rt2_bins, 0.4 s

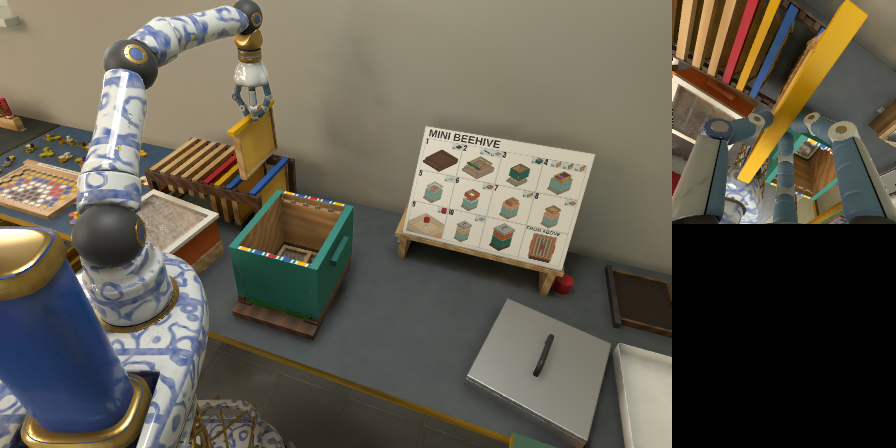R 602 -177 384, 3 5 -100, -38 -92 -5, 19, tips 0 -22 146, 12 9 144, -11 9 144. Base. Camera -522 -382 884, 78 -2 -62, -2 -100 0

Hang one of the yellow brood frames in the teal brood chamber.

0 55 112 148 129 128 130 249 128 128 128 128 128 128 128 128 128 128 128 128
